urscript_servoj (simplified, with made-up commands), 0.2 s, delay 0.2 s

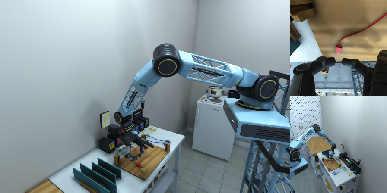R joints -28 71 -31 88 49 62 84, 657 131 65, -41 15 -90, -36 -93 1, 16, tips 0 -21 158, 30 121 160, 0 19 160, -30 125 157. Torso joints 757. Camera 382 921 710, 27 -92 -28, -96 -29 1
servoj([-0.4943, 1.2310, -0.5380, 1.5426, 0.8485, 1.0867, 1.4730])
rq_move(227)
set_thumb([0.000, -0.021, 0.158])
set_index([0.030, 0.121, 0.160])
set_middle([0.000, 0.019, 0.160])
set_ring([-0.030, 0.125, 0.157])
set_torso([0.757])

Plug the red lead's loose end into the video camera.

servoj([-0.4896, 1.2716, -0.5386, 1.5112, 0.8657, 1.1012, 1.5559])
rq_move(228)
set_index([0.030, 0.126, 0.156])
set_ring([-0.030, 0.125, 0.156])
